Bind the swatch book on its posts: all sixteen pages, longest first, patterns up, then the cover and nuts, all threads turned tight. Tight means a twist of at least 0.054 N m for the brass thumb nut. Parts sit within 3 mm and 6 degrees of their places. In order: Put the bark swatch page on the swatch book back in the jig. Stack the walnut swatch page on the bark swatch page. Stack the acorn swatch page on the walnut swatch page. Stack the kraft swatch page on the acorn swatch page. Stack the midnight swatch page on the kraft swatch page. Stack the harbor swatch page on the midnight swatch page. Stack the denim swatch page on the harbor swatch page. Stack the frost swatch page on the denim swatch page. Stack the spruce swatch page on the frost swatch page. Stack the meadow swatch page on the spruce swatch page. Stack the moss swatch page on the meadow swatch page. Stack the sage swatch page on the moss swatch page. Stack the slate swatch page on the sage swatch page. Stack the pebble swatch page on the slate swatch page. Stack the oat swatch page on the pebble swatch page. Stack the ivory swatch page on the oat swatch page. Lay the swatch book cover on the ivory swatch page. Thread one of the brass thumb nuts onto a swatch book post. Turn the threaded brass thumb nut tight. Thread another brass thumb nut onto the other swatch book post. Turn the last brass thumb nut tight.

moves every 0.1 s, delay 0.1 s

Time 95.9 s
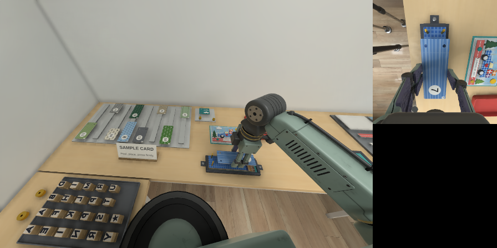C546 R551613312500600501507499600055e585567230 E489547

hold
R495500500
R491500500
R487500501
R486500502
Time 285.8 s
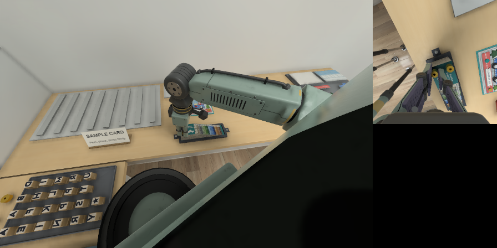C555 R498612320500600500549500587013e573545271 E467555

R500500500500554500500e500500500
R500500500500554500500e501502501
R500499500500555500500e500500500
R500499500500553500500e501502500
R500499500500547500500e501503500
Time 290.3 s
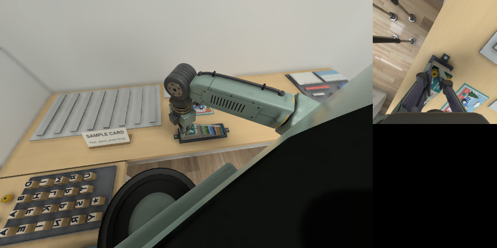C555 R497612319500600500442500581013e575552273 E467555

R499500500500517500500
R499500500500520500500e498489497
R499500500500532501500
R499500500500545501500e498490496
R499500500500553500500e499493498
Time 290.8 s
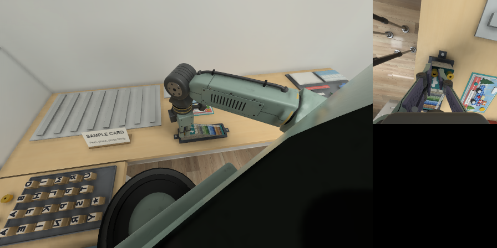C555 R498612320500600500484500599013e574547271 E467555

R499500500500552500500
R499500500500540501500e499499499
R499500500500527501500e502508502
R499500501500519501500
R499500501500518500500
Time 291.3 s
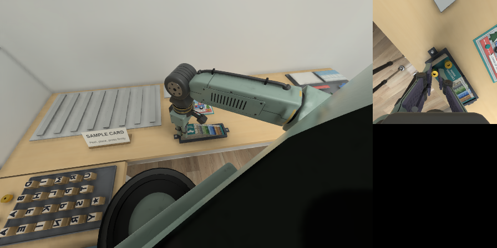C555 R498612319500600500553500585013e574546271 E467555

R499500500500518500500
R499500500500518501500
R499500500500517501500e501504500
R499500501500517500500e503511504
R499500501500518500500
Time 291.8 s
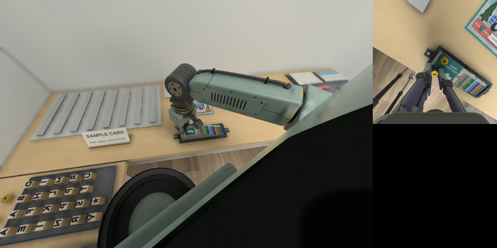C555 R498612319500600500579500562013e574546271 E467555

R499500501500518501500
R500500500500498500500
hold
hold
hold
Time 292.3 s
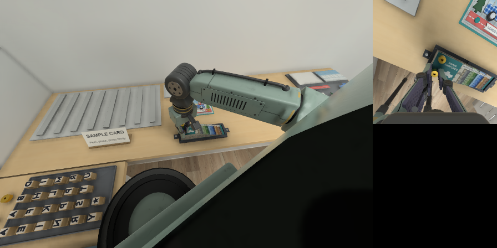C555 R498612319500600500582500557013e574547271 E467555

hold
R500500500500507500500e498494498
R500500501500515500500
R500500501500522500500e498494499
R500500501500525500500e502506502
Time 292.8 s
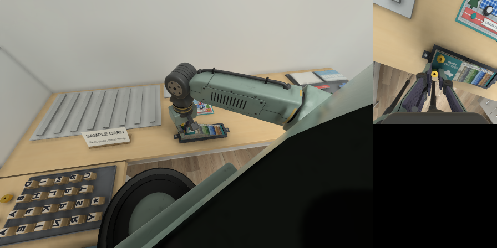C555 R498612320500600499591500542013e573545270 E467555

R500500500501525500500
R500500500501522500500
R500500500500514500500
hold
hold
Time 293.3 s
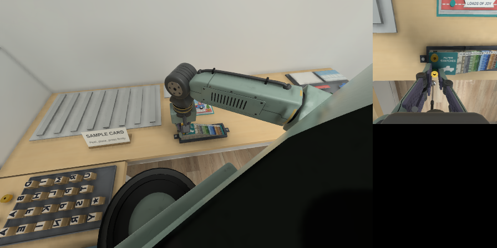C555 R498612320500600500599500513014e573545270 E467555

R500500500500500500510
hold
hold
hold
hold
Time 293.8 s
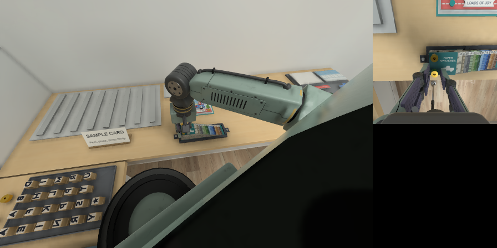C555 R498612320500600500599500513024e573545270 E467555

R500497500
R500493500
R500486500
R500478500500500500516
R500469500e499495498
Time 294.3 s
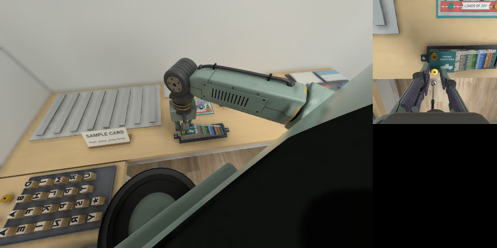C555 R498606320500600500599500513024e573543269 E467555

R500462500500500500536e500503504
R500460500e499501505
R500461500
R500470500
R500478500
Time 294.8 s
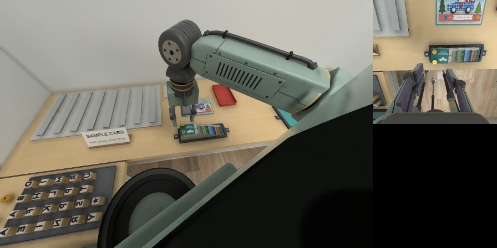C555 R498586320500600500599500513060e572542270 E467555

R500489500
hold
hold
hold
hold
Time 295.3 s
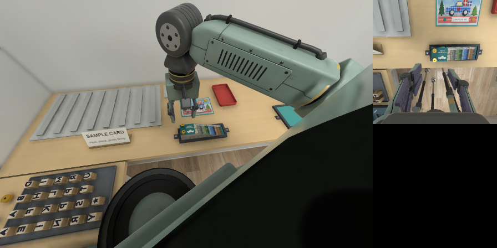C555 R498585319500600500599500513060e572541270 E467555

hold
hold
hold
hold
hold
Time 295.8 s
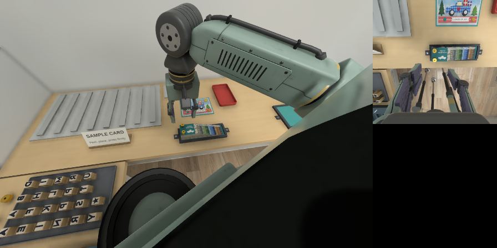C555 R498585319500600500599500513060e572541270 E467555

done
